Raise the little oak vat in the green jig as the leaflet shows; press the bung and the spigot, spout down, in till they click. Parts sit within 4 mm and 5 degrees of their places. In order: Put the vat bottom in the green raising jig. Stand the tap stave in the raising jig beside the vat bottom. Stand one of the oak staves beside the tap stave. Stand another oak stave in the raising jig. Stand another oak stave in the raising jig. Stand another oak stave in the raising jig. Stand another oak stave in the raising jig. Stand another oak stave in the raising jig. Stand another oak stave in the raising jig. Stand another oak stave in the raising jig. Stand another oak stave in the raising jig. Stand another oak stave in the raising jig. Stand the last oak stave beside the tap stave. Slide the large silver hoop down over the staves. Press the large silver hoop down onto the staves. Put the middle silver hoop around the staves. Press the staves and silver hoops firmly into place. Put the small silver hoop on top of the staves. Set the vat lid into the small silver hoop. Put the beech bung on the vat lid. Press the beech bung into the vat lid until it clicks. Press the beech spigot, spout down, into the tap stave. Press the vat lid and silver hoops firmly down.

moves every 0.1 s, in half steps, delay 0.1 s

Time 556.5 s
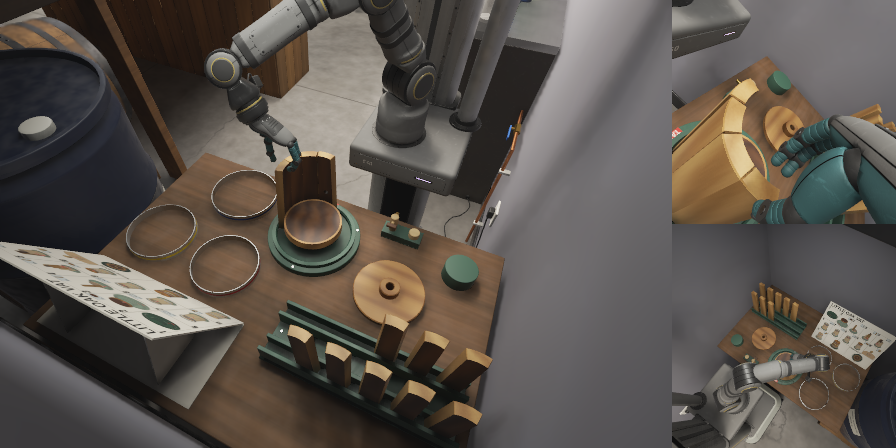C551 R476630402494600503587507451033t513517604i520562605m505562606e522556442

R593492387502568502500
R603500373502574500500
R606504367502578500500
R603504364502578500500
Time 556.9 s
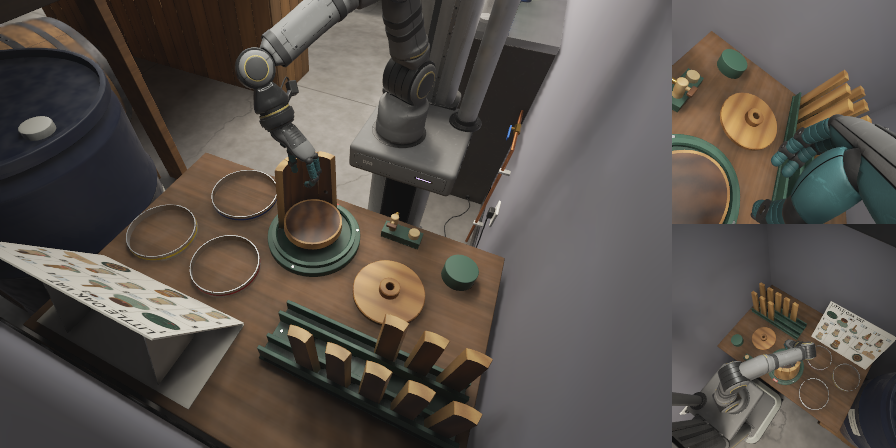C551 R489628386494600507567509427033t513517604i520562605m505562606e530553444

R597504360500576502500
R590504356500572502500
R582504351500570502500
R575504346500568500500
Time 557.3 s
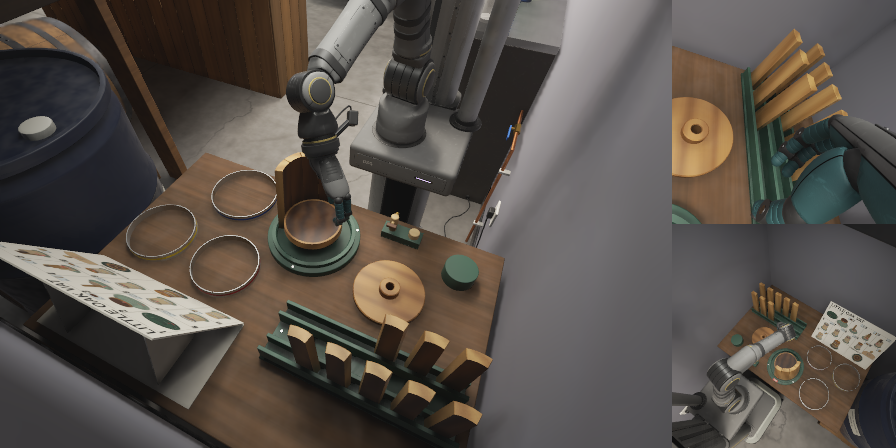C551 R505629363497599511530511405033t513517604i520562605m505562606e537551442

R572504343500566500500
R570504341500564500500
R568504343500564502500e552564387
R565506348500562502500e559582382
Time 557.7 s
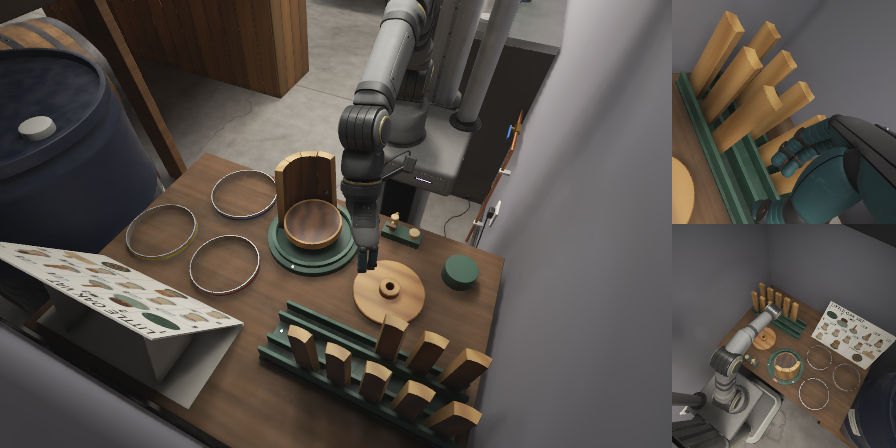C551 R517629338502599513492513401033t513517604i520562605m505562606e540556429

R555514373500552502500
R539530411500536502500
R522534451498522502500
R507526479498510502500
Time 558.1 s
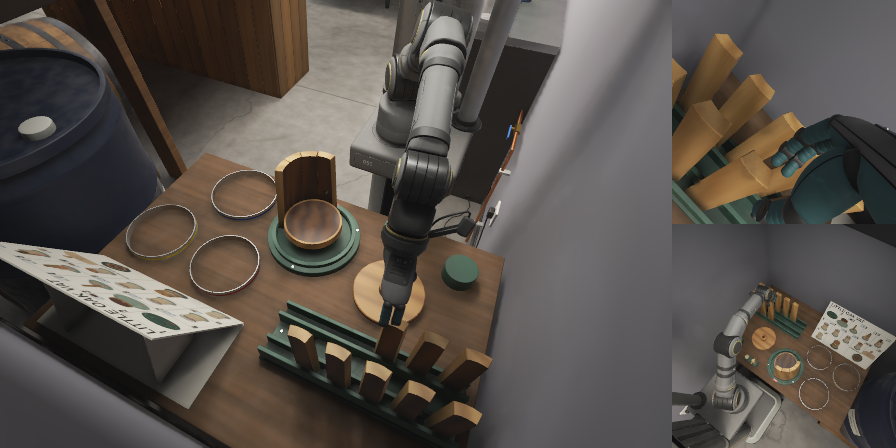C551 R527631316506599512462514408033t513517604i520562605m505562606e548570411

hold
hold
hold
hold
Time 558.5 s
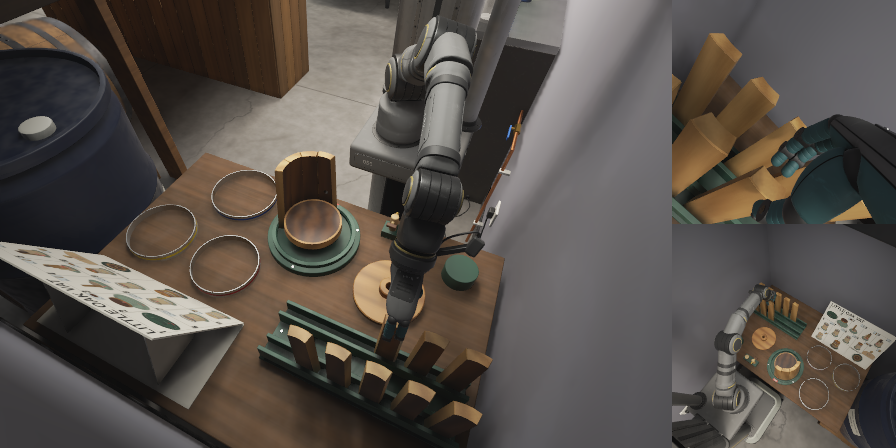C551 R528635313506599511458513410033t513517604i520562605m505562606e550573409

hold
hold
R498498502
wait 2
R498514502
R498528502
R498540502
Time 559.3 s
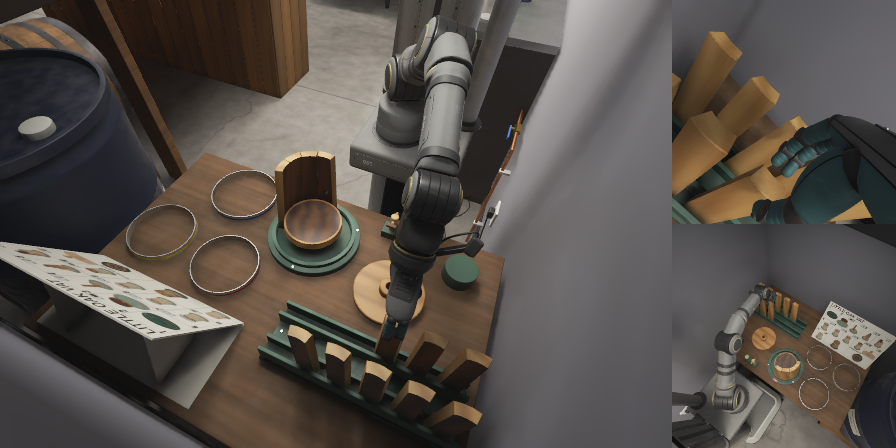C551 R528636313506599511458513410033t513517604i520562605m505562606e550572409

R498540502500502500500t500503500i500497500m500497500
R498528502t500509500i500491500m500491500
Rt500512500i500487500m500488500
R498504500500500500500t500509500i500491500m500492500
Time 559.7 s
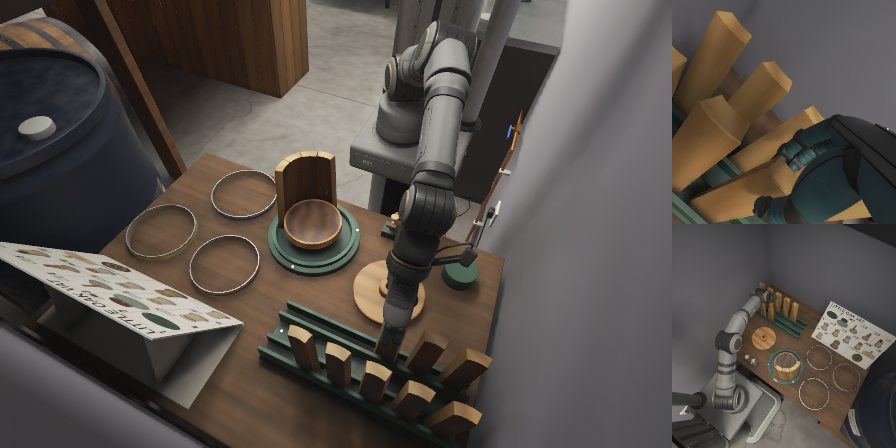C551 R528642314506599511458513410023t513522605i520557606m505556606e550574408

Rt500506499i499496499m500496499
Rt501515495i499494497m500494496
Rt502523490i498490495m500491494
Rm499490495
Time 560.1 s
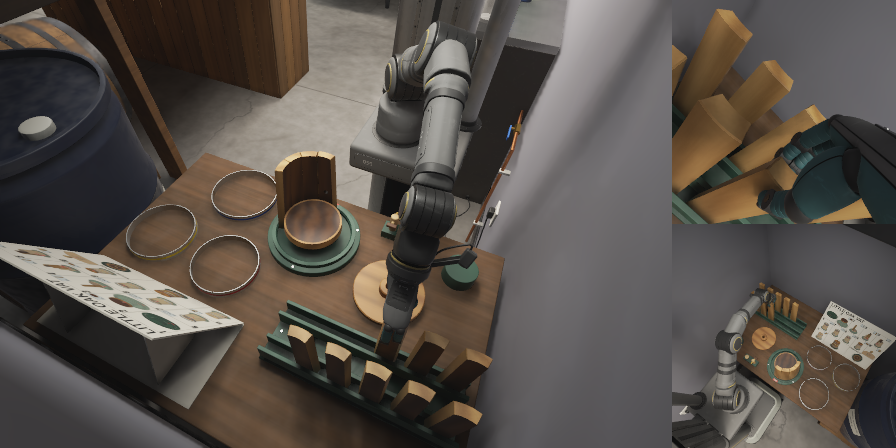C551 R528642313506599512458513410014t513526604i520552605m505552605e550574408

R500494502t502523491i498487496m499488495
R500474502
R499452504498500502500
R501434506495500503500t503523491
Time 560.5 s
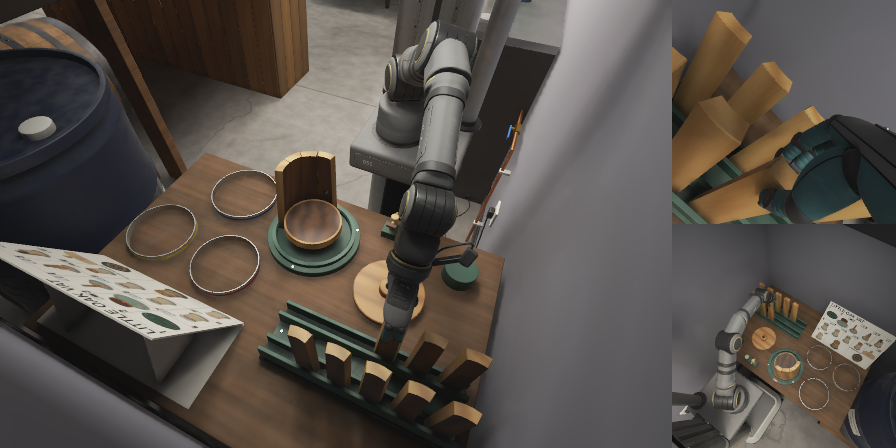C551 R528640314505599511458513410013t513527604i520552605m505552605e550574408

R506428515495502503500
R518448541
R525470571498498500500
R507490594500486500500
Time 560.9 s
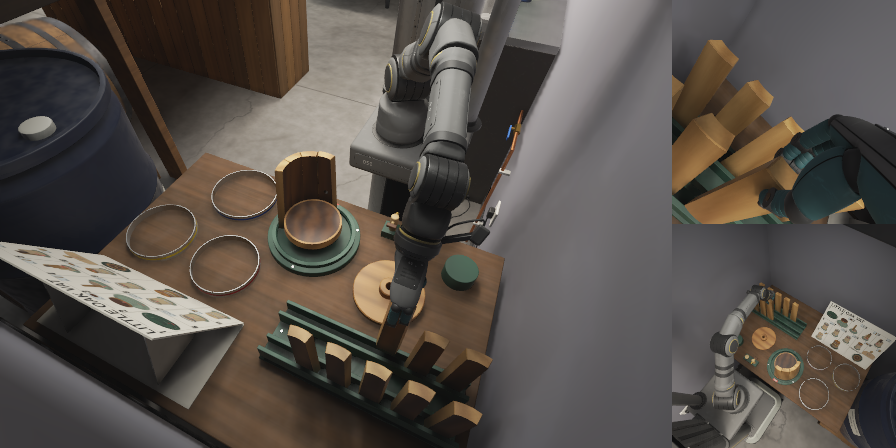C551 R530631317504600509457510410013t513526604i520552605m505552605e551569412

R474496601500470500500
R428500598500454500500
R393500588502442498500
R373498583502436500500
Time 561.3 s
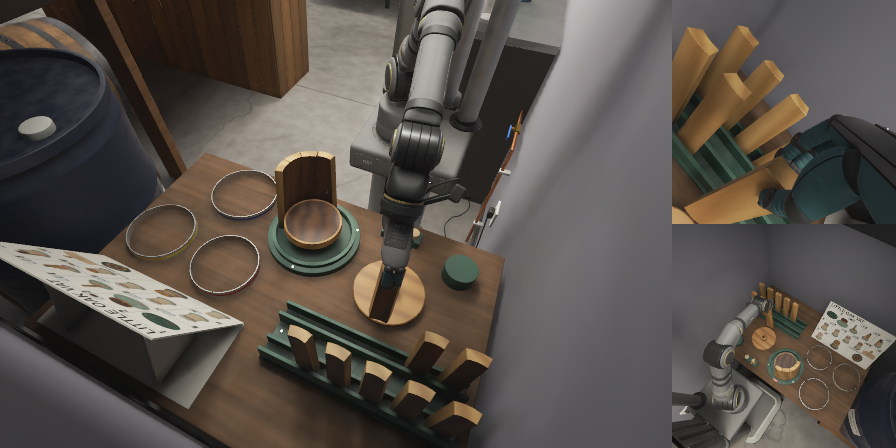C551 R522630335502600509478510403013t513526604i520552605m505552605e545556428

R366498580500432500500
R364498580500432500500
R364498580498432498500
R364498580500430498500
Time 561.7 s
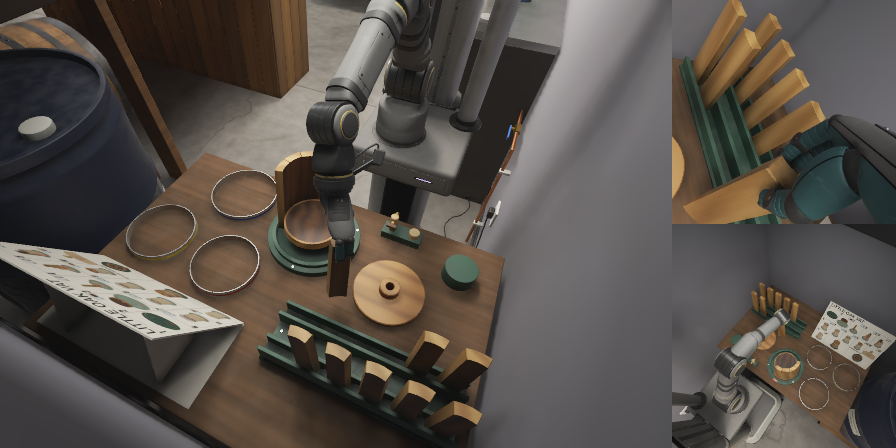C551 R503630347498599510511510401013t513526604i520552605m505552605e536556432

R366498580500430500500
R373498583500428500500
R383498585500426500500e421548487
R404500584500420500500e425554486
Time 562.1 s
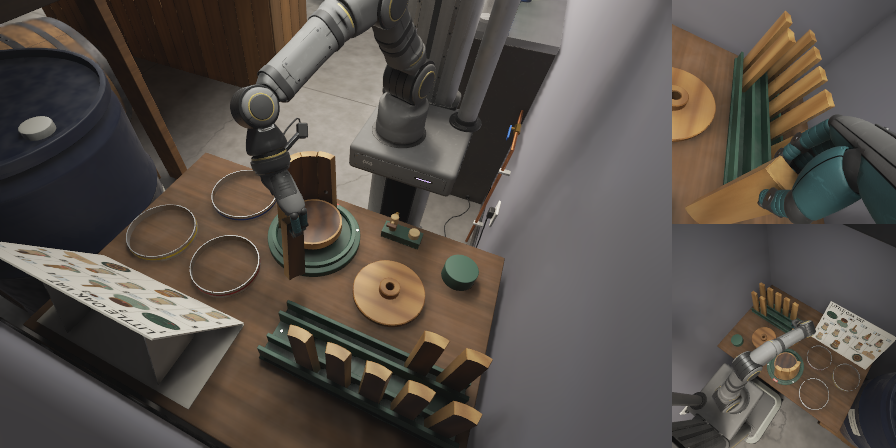C551 R481630360495600509549510414013t513526604i520552605m505552605e522560432

R422500581500414500500
R437500579500410500500
R447500579500408500500
R461502577502408500500
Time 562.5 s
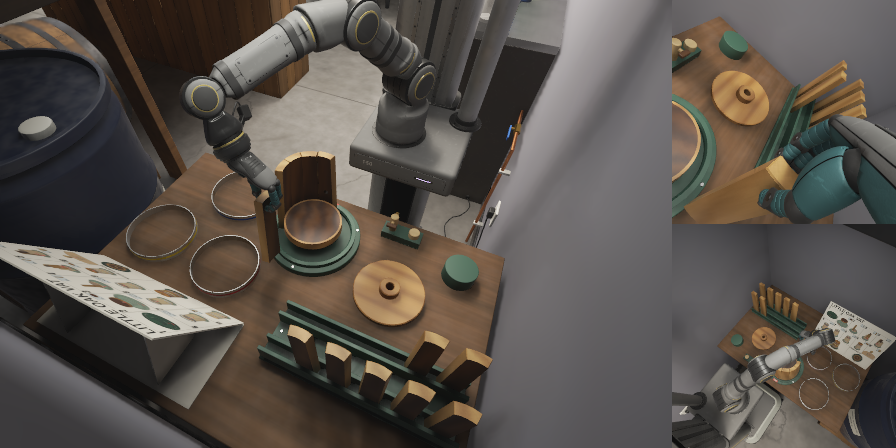C551 R468630374491600505584510447013t513526604i520552605m505552605e510569430

R476506573502414500500
R496510574502428500500
R513512573502446500500
R530514568502462500500
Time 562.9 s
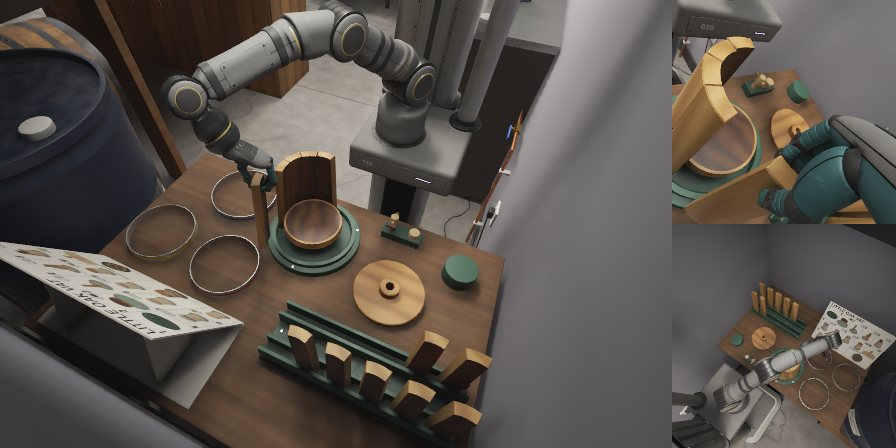C551 R464632388490600500599510495013t513526604i520552605m505552605e506573431

R538514557502472500500
R531510537
hold
R507500507
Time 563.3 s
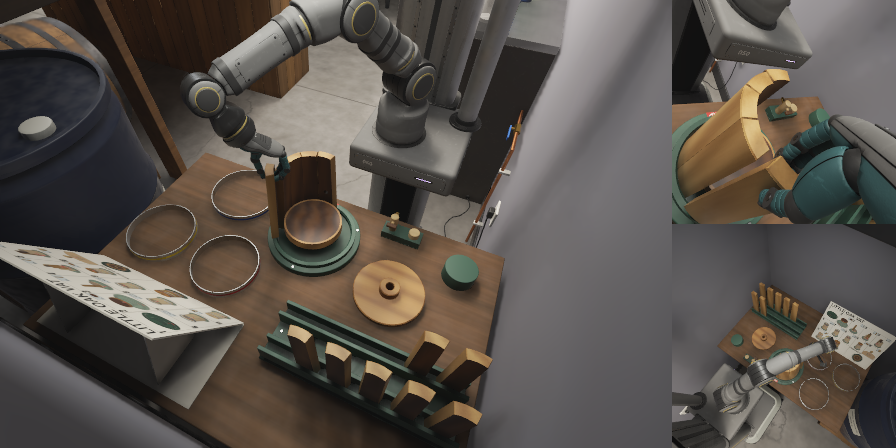C551 R469633395490599499599510507013t513526604i520552605m505552605e509568434

R502500502500498500500
hold
hold
hold
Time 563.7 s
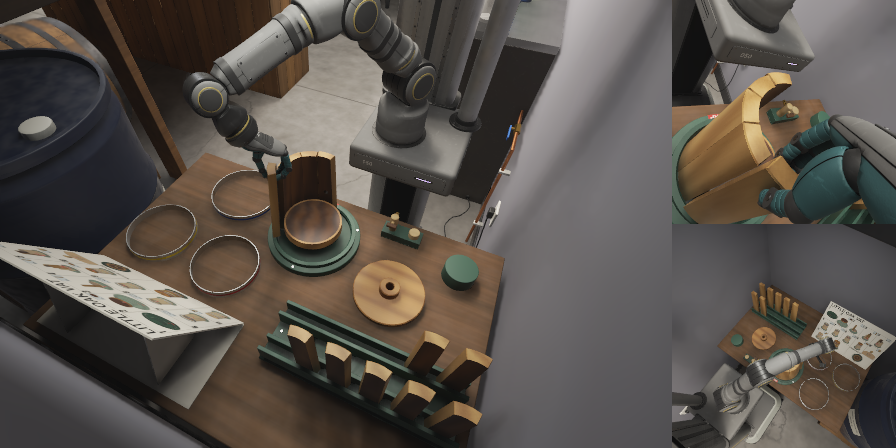C551 R469634396490600499599510508013t513526604i520552605m505552605e510567435

R504500499
R509500497502500500500
R513500496
R515502496504500501500
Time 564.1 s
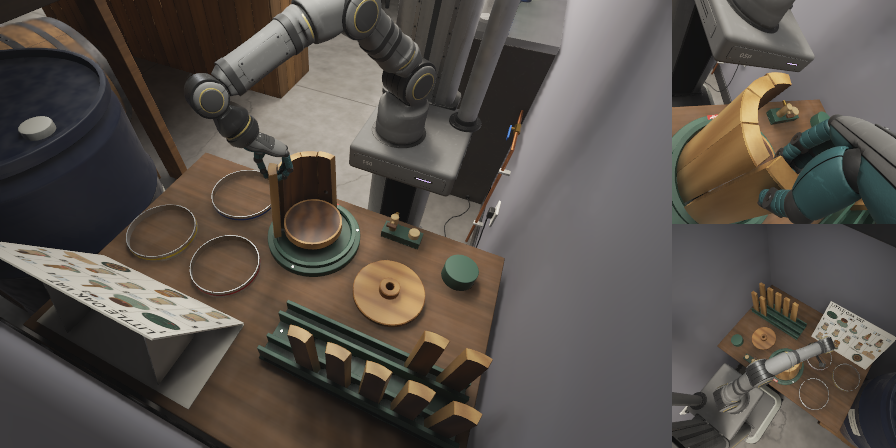C551 R470634395490600500599510508013t513526604i520552605m505552605e510567435

R511512498
R506520499
R502524500
R502522500
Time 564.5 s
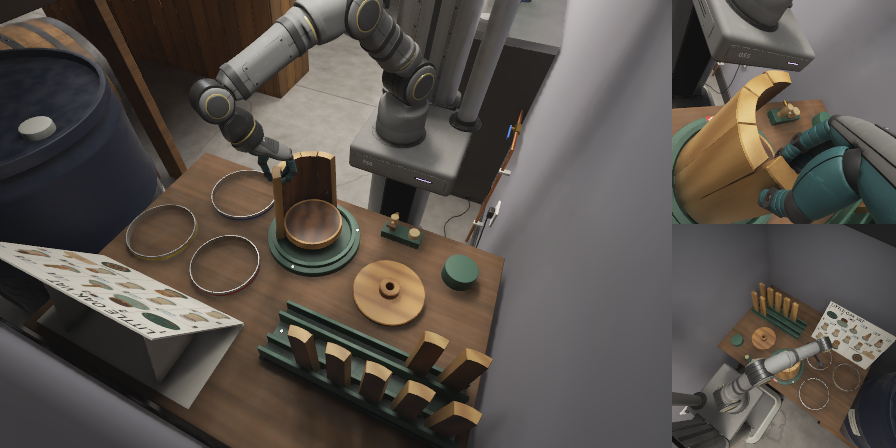C551 R472636395490599501599510508013t513526604i520552605m505552605e511566434

R500518500
R500514500
R500510500
hold
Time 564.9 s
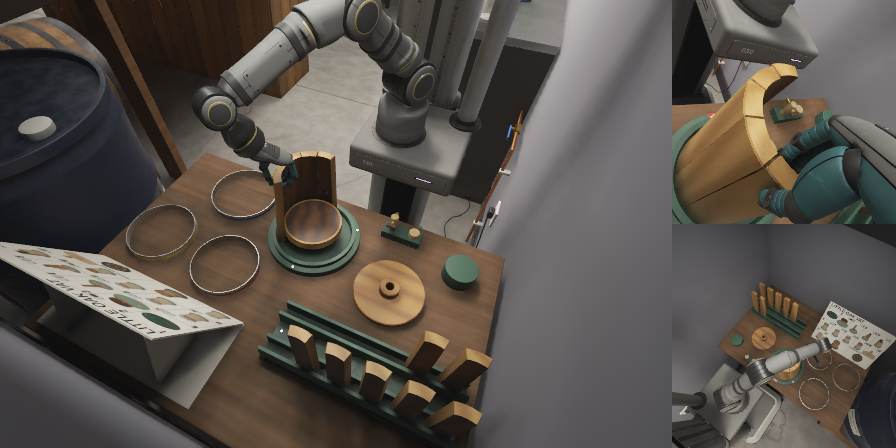C551 R472639395490599501599510508013t513526604i520552605m505552605e511567434

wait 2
Rt502518494i499491497m499492497
Rt501506498i500497499m500497499
Rt500499500i500501500m500501500
Rt500499500i500501500m500501500
Rt500499500i500502500m500502500
Rt500498500i500502500m500502500
Rt500495500i500506500m500506500
Rt500492500i500507500m500507500
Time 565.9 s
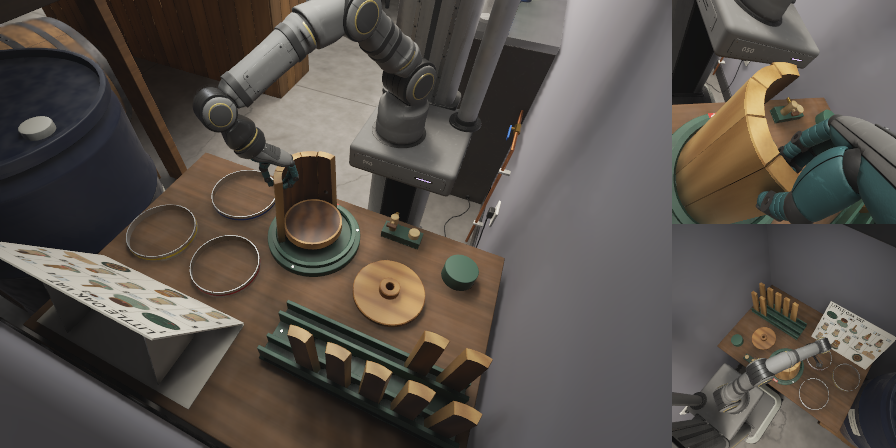C551 R472640395490599501599510508019t513524604i520555606m505554605e511567434

Rt500494500
Rt500497500
hold
hold
R500496500
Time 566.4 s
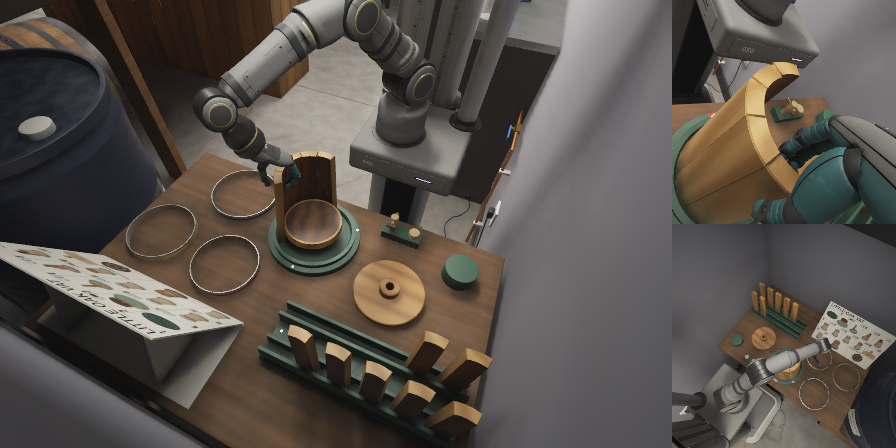C551 R472640395490599501599510508032t512517604i520561606m505561605e511567434

R500474500
R500450498500502500500
R508434491500508500500
R523432481500518500500
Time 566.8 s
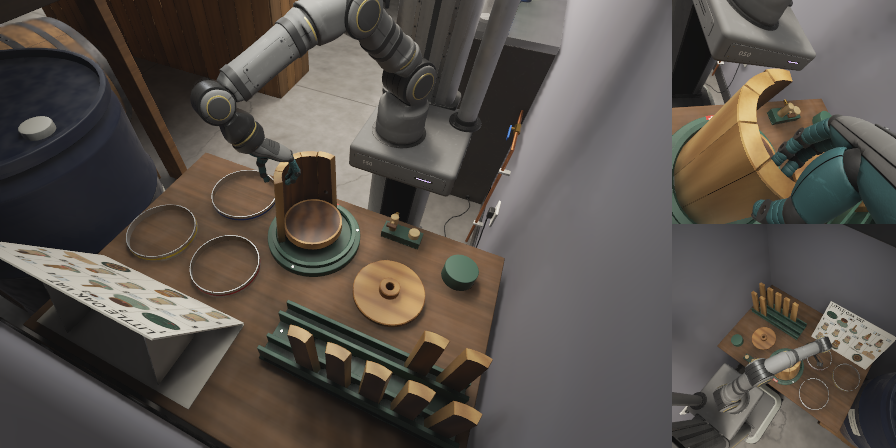C551 R472635395490599501599510507032t512517604i520561606m505561605e511566434

R556450454500540500500
R589474427500564500500
R612494406500582500500
R624502396500592500500
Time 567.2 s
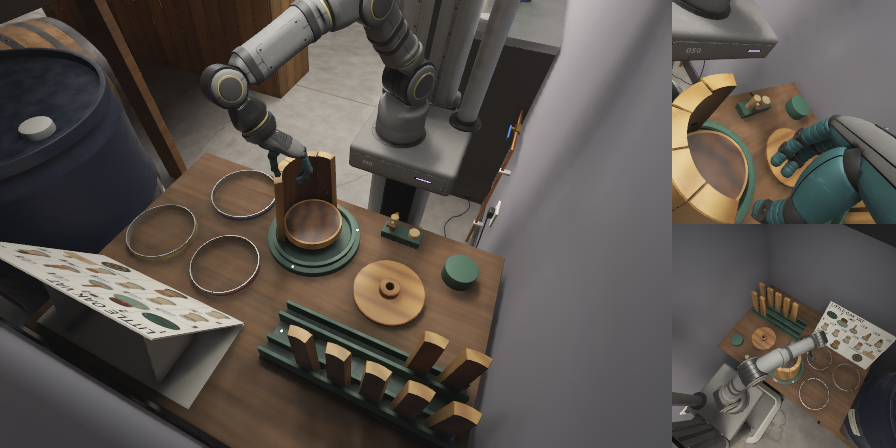C551 R482627387490599504598511483032t512517604i520561606m505561605e517562436

R626504393498596502500
R625504388498596502500
R620504383498594502500
R613504376498592500500
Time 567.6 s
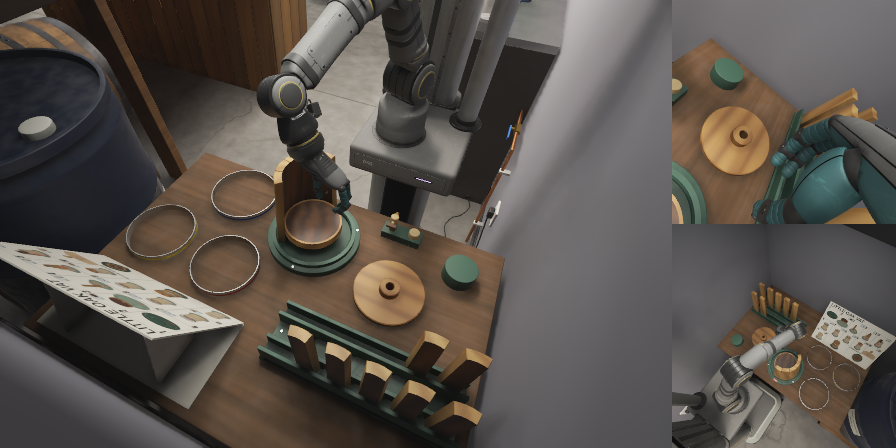C551 R503628369491599509575512435032t512517604i520561606m505561605e528555438

R604504369498590500500
R597504364498586500500
R589504358498584502500
R586504354498582502500
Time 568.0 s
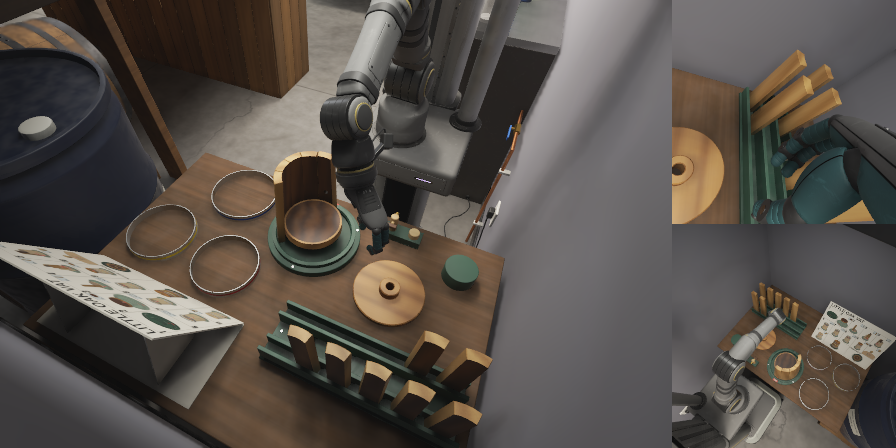C551 R520629348497599513533513407032t512517604i520561606m505561605e536554436

R582502351498580502500e561546407
R582502351498580502500
R580504355498578502500
R574508366497572504500
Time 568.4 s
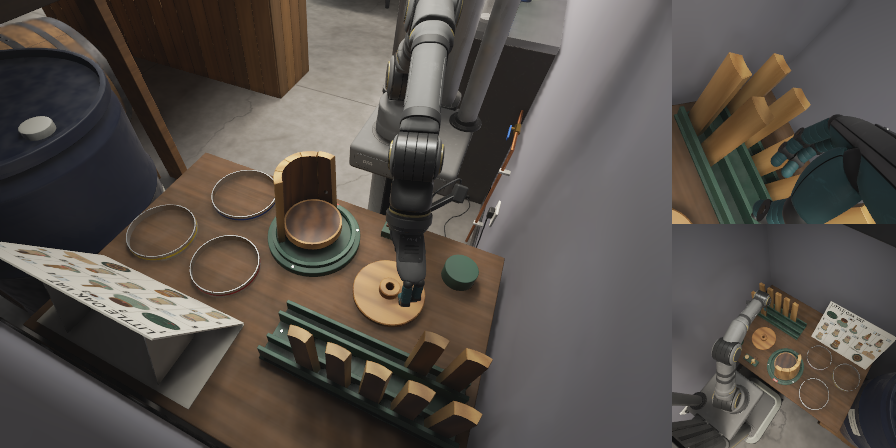C551 R534629323503599514488514402032t512517604i520561606m505561605e544561421

R557522400497554504500
R536534437497534504500
R517530470498518502500
hold
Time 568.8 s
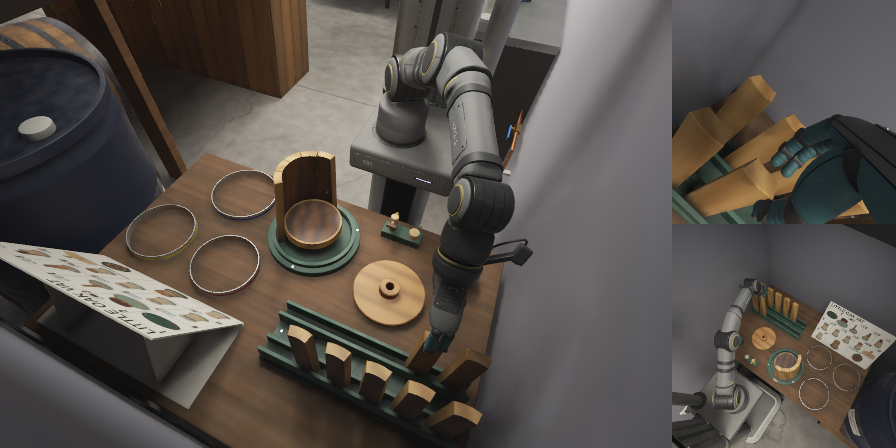C551 R543634307506599512458514410032t512517604i520561606m505561605e554579404

R501506496
hold
hold
hold
R498512502
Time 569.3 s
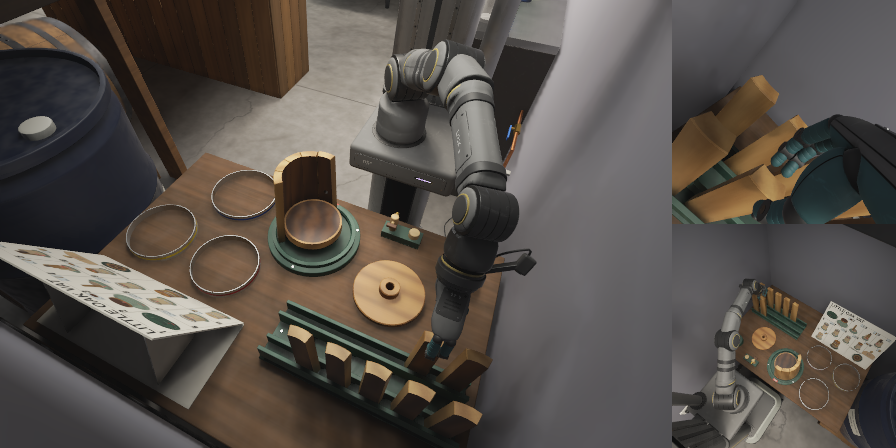C551 R543635306506599512457513410032t512517604i520561606m505561605e554580404

R498528502
R498540500
R498540500t500504500i500496500m500497500
R498528500t500509500i500491500m500491500
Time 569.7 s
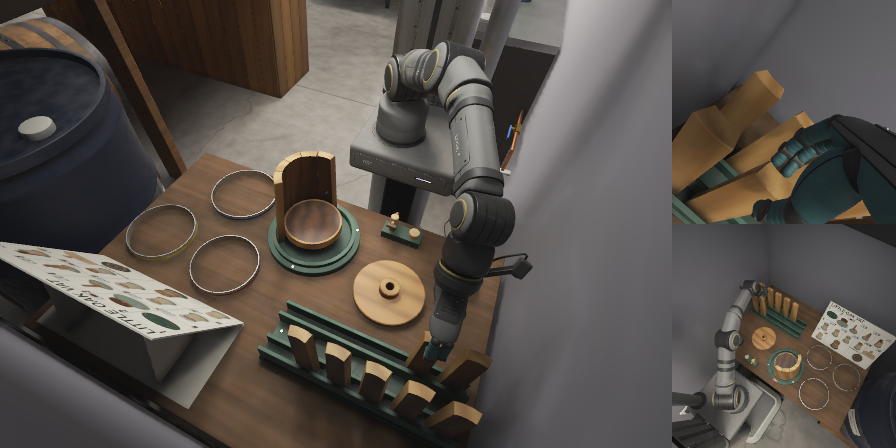C551 R543639306506599512457513410032t512517604i520561606m505561605e554581403

Rt500512500i500487500m500488500
Rt500504499i500497499m500498499
Rt501511497i499494498m500495498
Rt502521492i498491496m500492496
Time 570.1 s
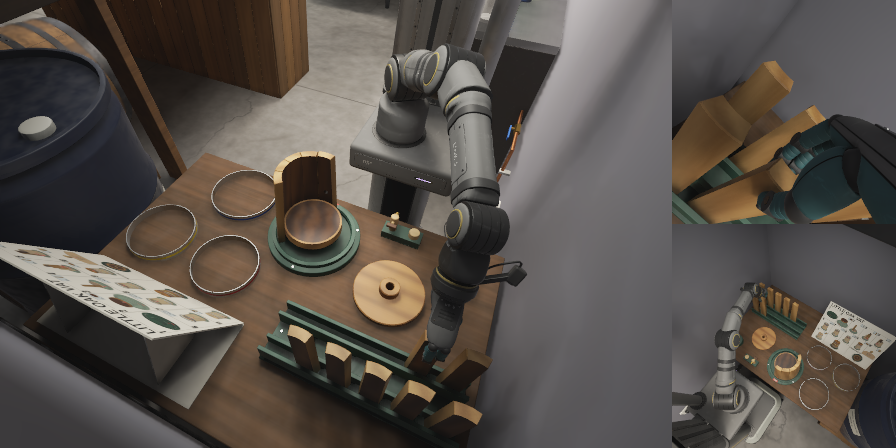C551 R543642306506599512457513410016t512524605i520553606m505553606e555581403

R498496502t503525490i498487495m499488495
R498476502498500502500
R499452504t503524490i498486495
R503432509496500501500
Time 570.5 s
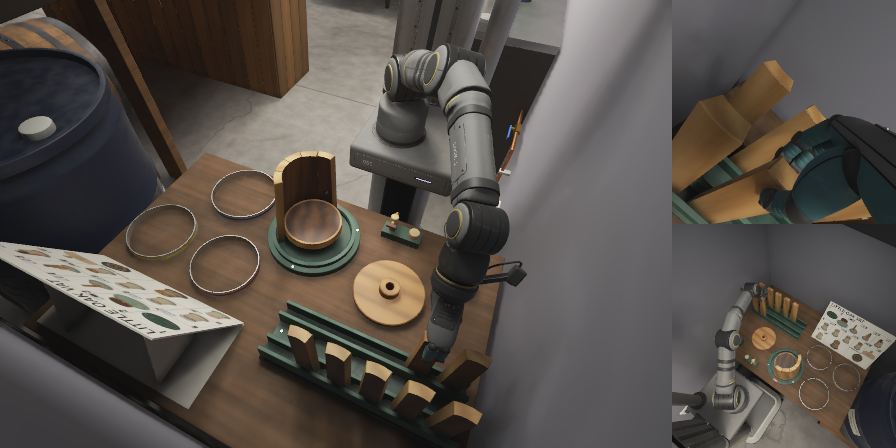C551 R543640306505599511457512410013t513527604i520553605m505552605e555580404

R505426519496500501500m500488495
R519446546496500501500
R525470573498498502500
R510490593500480500500
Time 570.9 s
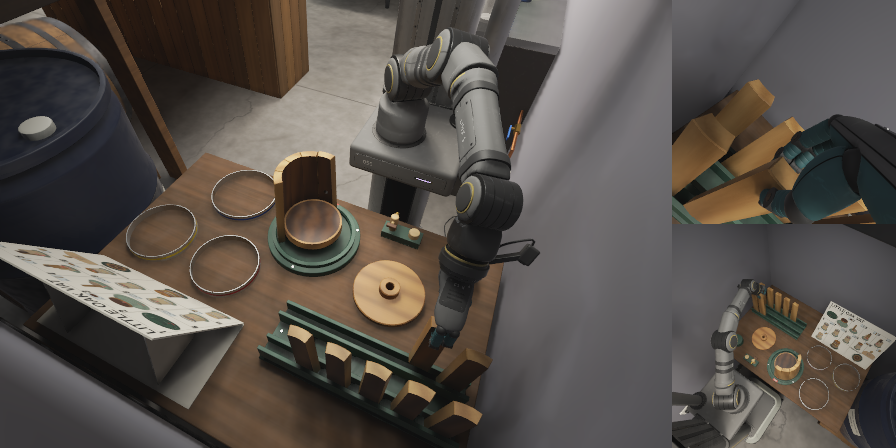C551 R544631309504599509457510410013t512527604i520552605m505552605e556574408

R477498596500458500500
R436500587502434500500
R408500579502418500500
R391498572502410500500
